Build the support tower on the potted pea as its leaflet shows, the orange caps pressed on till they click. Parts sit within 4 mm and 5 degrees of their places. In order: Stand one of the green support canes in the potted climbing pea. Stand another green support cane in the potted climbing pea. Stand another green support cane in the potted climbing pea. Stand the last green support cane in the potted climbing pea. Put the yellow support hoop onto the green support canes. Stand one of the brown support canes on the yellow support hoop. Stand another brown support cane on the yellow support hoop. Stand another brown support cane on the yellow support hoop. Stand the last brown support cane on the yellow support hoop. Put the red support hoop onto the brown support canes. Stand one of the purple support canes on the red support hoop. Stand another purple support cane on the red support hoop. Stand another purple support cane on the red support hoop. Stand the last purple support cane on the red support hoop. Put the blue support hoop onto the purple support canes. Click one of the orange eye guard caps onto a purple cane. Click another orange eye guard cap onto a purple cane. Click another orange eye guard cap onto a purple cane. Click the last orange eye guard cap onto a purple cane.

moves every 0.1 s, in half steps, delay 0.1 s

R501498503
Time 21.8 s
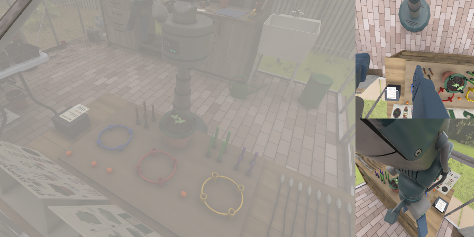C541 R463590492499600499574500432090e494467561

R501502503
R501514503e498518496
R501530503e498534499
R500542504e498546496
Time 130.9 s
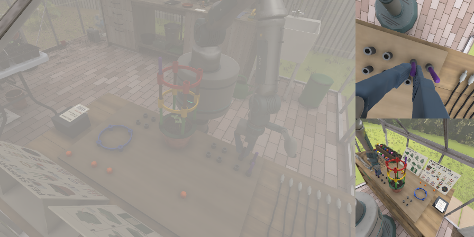C541 R575663385500600500586500449010e562516430

R500448504
R496420507
R491402513
R483396522
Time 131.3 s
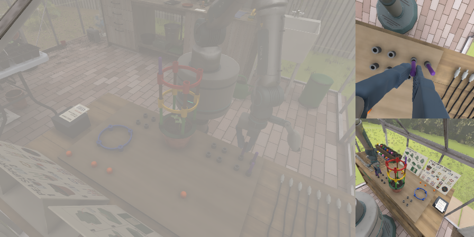C541 R574653386500600499586500449010e560509437

R472400532
R463406543
R456412550
R451418557
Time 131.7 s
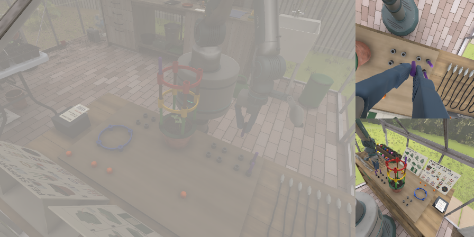C541 R569632392500600499586499449010e554495453

R446422561500500500500
R446424561
R445422560
R445420555
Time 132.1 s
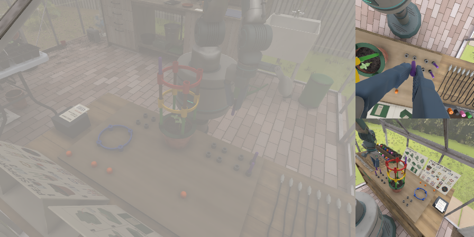C541 R557614404501600498586498449010e546485474

R446418551503498499500
R445416545
R441414540
R437416535
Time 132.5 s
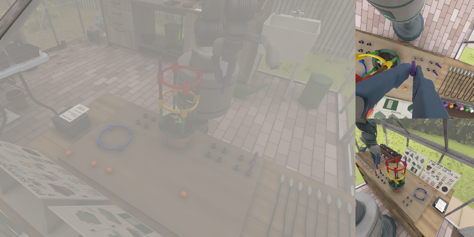C541 R545597415502600498587498450010e541480495

R430420531
R423428527
R415432524
R412438522
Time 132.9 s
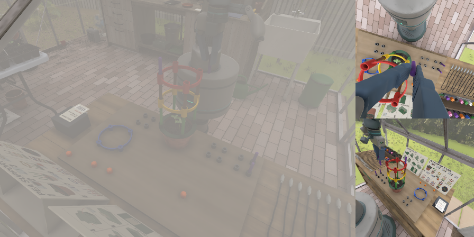C541 R530580422502600498587498450010e541480509

R410444521
R412456519
R419474519499500502500
R444500514
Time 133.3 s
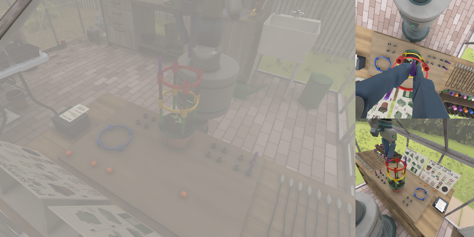C541 R511568426502600499587498450010e543480512

R471520508
R489524502
R497516501
R501508503
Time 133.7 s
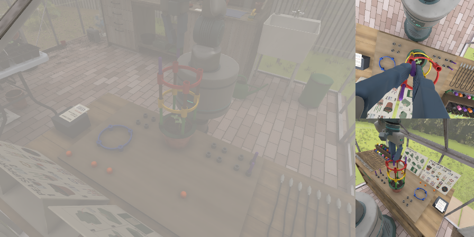C541 R503571428501600498587498450010e543480510

hold
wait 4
R502498501
hold
hold
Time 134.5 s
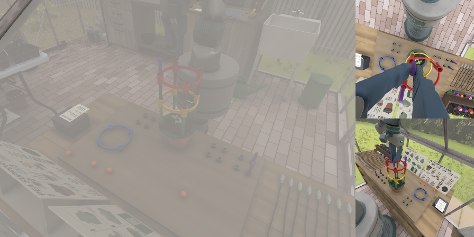C541 R503572427501600498587498450010e543480509

hold
R494502501504500500500
R490506501
R493512500503500502500
R498514503
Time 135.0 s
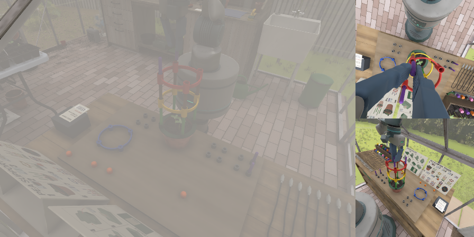C541 R501573427501600501587499450010e542480507

R502518504
R502522504
R501520503
R501514503
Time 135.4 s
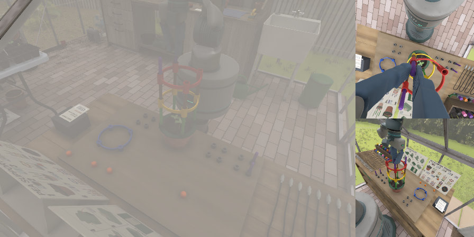C541 R501577427500600501587501450010e541480506

hold
R502500501
hold
hold
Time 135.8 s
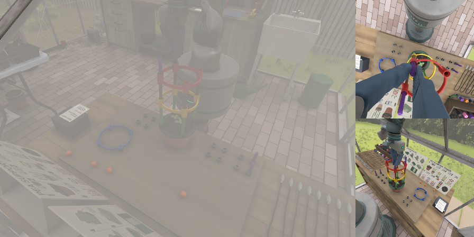C541 R501579427500600501587501450010e541480505

hold
R501498503500500500511
hold
hold
hold
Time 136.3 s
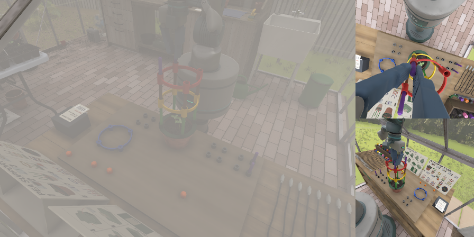C541 R501579427500600501587501450015e540480505

R503494502
R504476500
R506456499
R513446494
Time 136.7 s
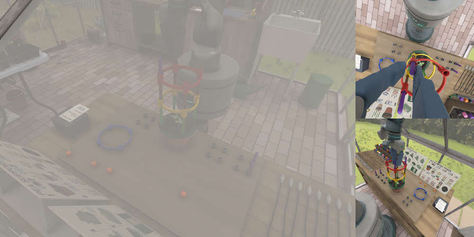C541 R501577427500600501587501450021e541480506

R523448484
R543474466
R560504451
R569530445
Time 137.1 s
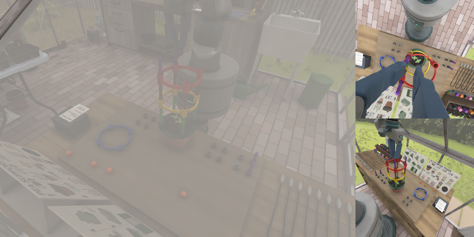C541 R507568423500600501587501450021e541480507

R572544444
R571552446
R570556447
R567560448
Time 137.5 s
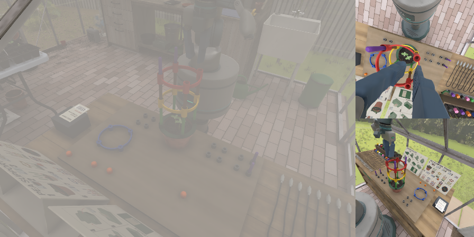C541 R522577410500600502587501450021e539480497

R566562450
R565566451497500498500
R562568452
R558570454
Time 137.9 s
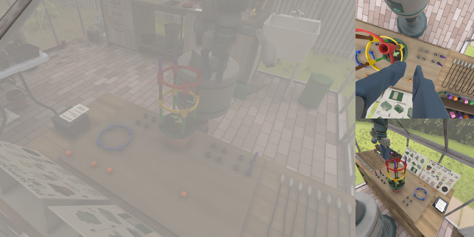C541 R537591399500600502587501450021e540482482

R556574458
R555576459497500501500
R555576459
R555578459
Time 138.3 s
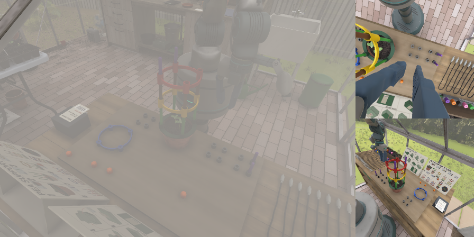C541 R549607389500600501587501450021e544488465

R555578459
R555578459
R553576458
R553578458
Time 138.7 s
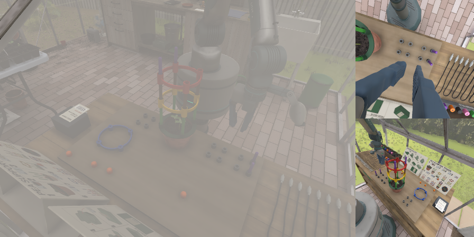C541 R562624379499600501587501450021e550497449

R552578460497502498500
R548574462
R543568466
R531554477
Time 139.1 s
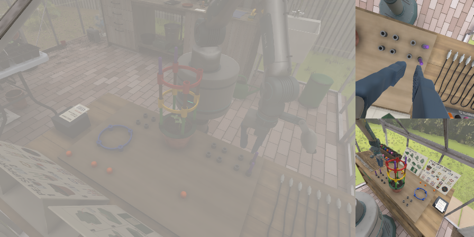C541 R573641370500600501586500449021e558509435

R518538488
R508522495
R502514501
R501506503
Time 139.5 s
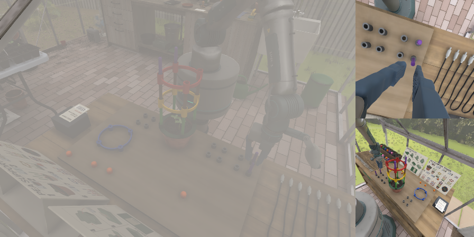C541 R578651366500600500586500449021e561517429

hold
R499498502
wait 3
R500496504
hold
hold
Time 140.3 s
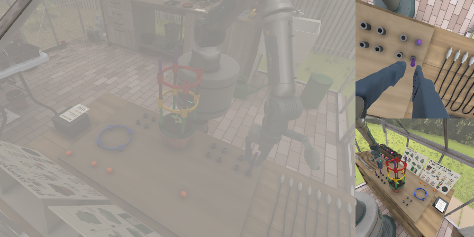C541 R578652366500600500586500449021e561517429

hold
R502512504
R505528503
R502542504
R498544503
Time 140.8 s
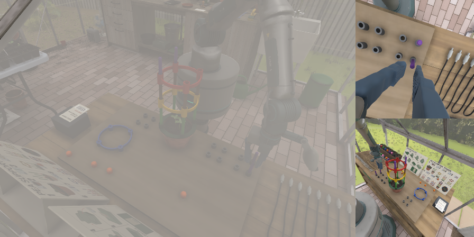C541 R579655366500600500586500449021e562519427

R497534505
R497518505
hold
hold
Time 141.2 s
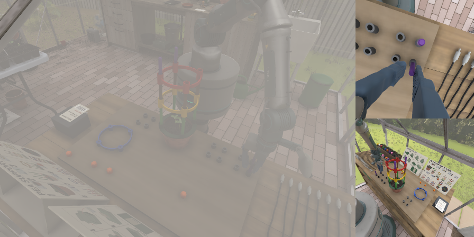C541 R578663366500600500586500449021e563524424

hold
R501498503499500502479
hold
hold
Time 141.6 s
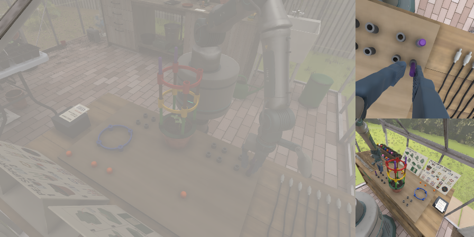C541 R578663366500600500586500449021e563524424

hold
hold
hold
R499484502
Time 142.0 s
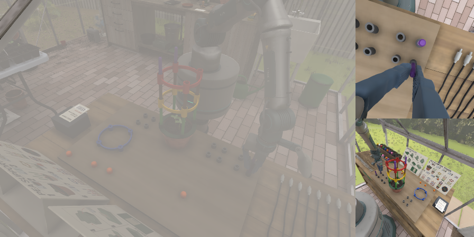C541 R578663366500600500586500449010e563524424

R499462502
R495438504
R487416508
R473404516
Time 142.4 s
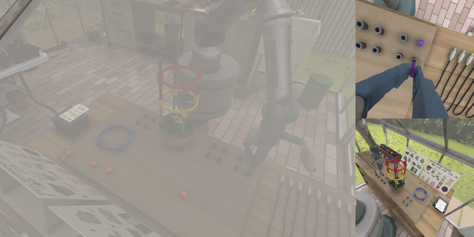C541 R577654367500600499586500449010e562519427

R460404522
R450410525
R445414529
R442416531
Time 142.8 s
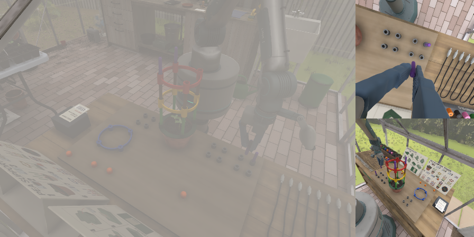C541 R568634371500600499586499449010e555506439

R440416530501498498500
R441416529
R441416529502500501500
R441414529
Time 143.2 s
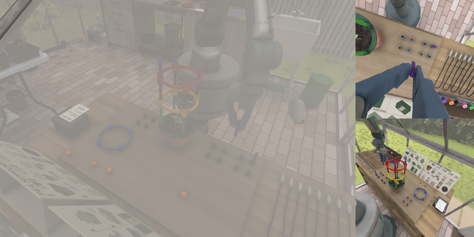C541 R555616377501600499587498450010e547495452

R441416529
R438416529500500500500
R437418528
R433420526
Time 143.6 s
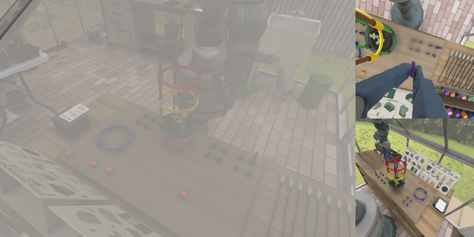C541 R541597383501600499586498450010e541488465

R432422525
R432424525
R429426525
R429432525
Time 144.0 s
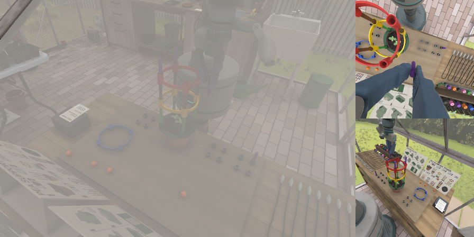C541 R526581388501600499586498450010e537484476

R430438524
R442456520
R461480516500500500500
R480500509
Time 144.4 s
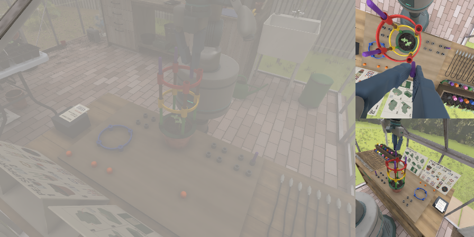C541 R513570392501600499586498450010e535483482

R492508505
R499508502
R501504503
hold
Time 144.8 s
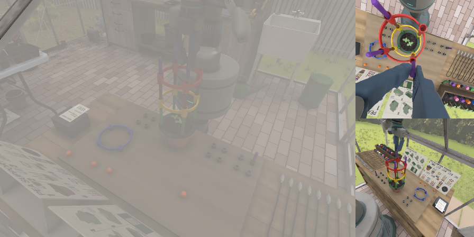C541 R511572392501600499586498450010e534483481

hold
R498510506502500501500
R499522509501500503500
R500526507501500503500
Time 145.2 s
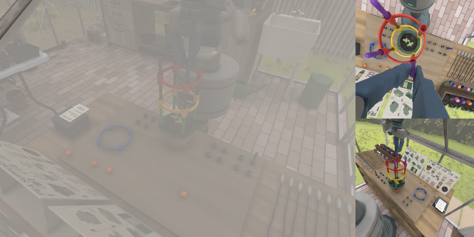C541 R511574393501600500586499450010e534483481

R500522504
R500520504
R500514504
R501504503
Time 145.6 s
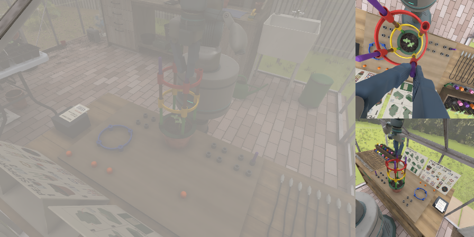C541 R511579393500600500586500450010e534483480

hold
hold
R501498503500500500511
hold
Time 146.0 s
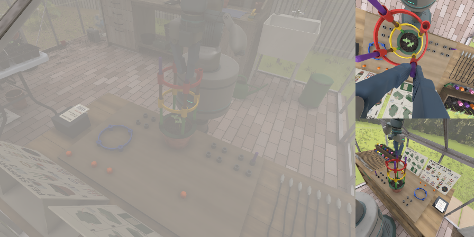C541 R511579393500600500586500450010e534483480

hold
R500498504
R500494504
R503476502
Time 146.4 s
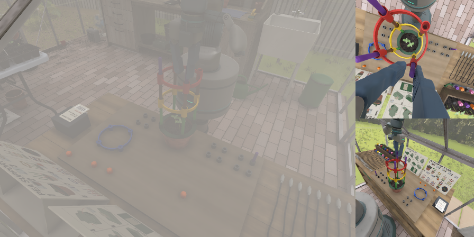C541 R511579393500600500586500450021e534483480

R506456502
R519446507
R534450517
R560462529
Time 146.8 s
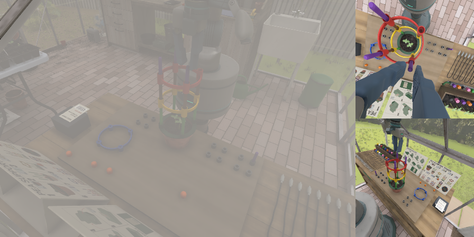C541 R514571394500600500586500450021e535482482

R583476537
R595486537
R599492531
R598496514
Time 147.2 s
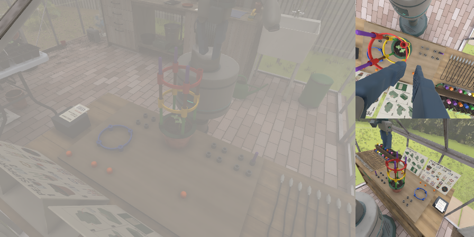C541 R532566401499600499586501450021e539480492

R600498493
R597500472
R593500455
R592500450
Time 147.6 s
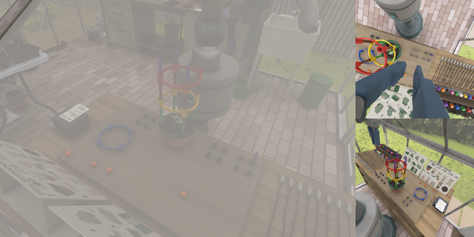C541 R553566398499600500586501450021e542481491

R590500449
R583504453
R573514461
R558544469
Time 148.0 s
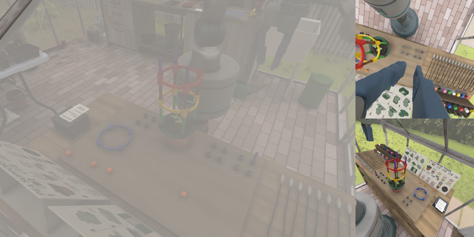C541 R572567387499600500586501450021e548484478

R547572475498500499500
R535590482
R524598489
R516600494
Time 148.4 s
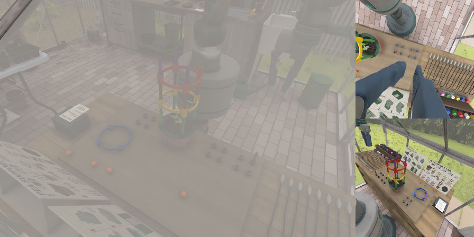C541 R582583382499600500586501450021e553488468

R512600496
R509602497
R508602498
R506600502
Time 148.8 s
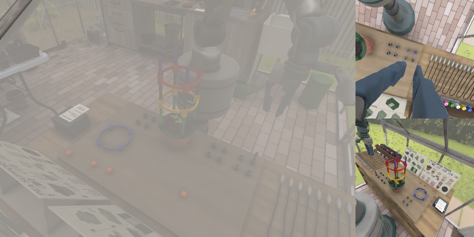C541 R584607380500600500586500450021e557493458

R504600500
R503600502
R503598502
R502592504
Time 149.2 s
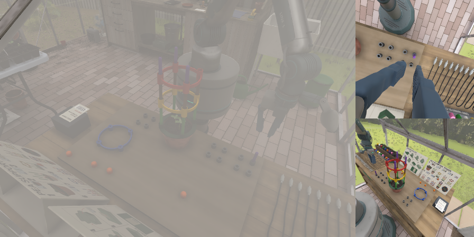C541 R585629379500600500586500450021e561500447

R501582503
R501570503
R501558503
R500538504
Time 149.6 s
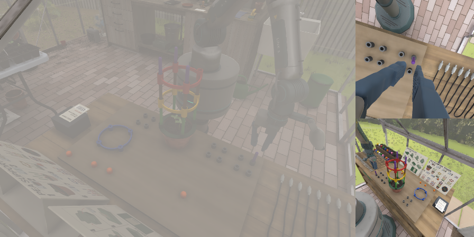C541 R586647379500600500586500450021e565509438

R498518503
R499504502
hold
hold
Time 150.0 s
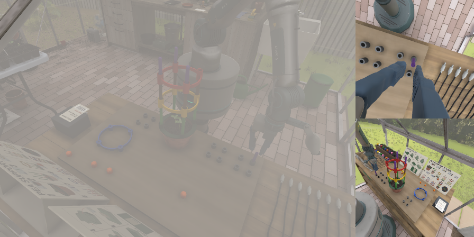C541 R586652379500600500587500450021e566512435

hold
R503512502
R506530502
R504542500
R499544502
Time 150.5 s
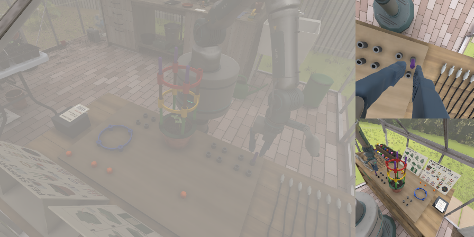C541 R586655379500600500586500450021e567515433

R497534505
R497518505
R498506503
hold
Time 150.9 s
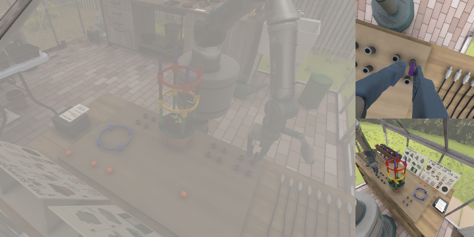C541 R586663379500600500587500450021e568519429

hold
R501496503498500499479
hold
hold
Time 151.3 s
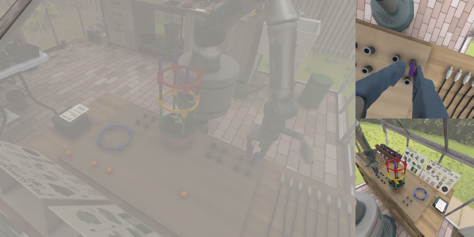C541 R586663379500600499587499450021e568519429

hold
hold
hold
R501494503
R501474503
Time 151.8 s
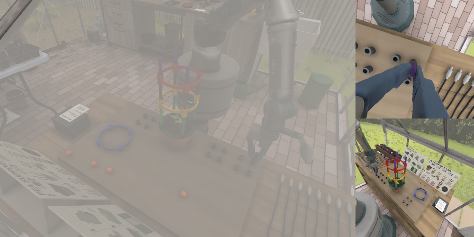C541 R586663379500600499587500450010e568519429

R501450503
R494424506
R488406511
R476400518
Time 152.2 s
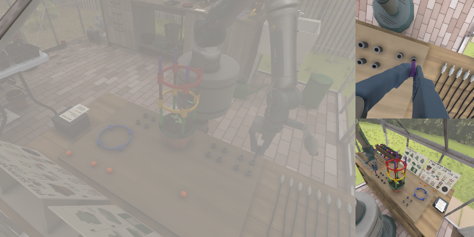C541 R585651380500600499587499450010e566513434

R465404528
R457408534
R451412540
R448416540
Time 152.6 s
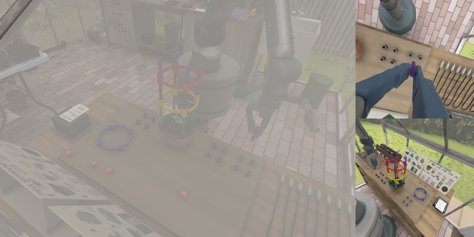C541 R577630386501600498587499450010e559499448

R446416539
R446416536
R446414536
R444416535502502501500
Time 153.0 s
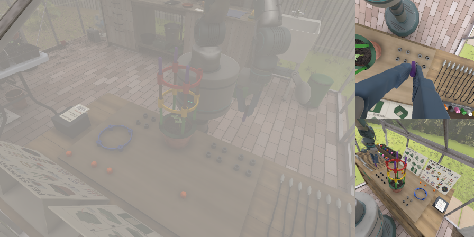C541 R565612393501600498586499450010e550489464

R441416536
R438420536
R436422537
R433424538
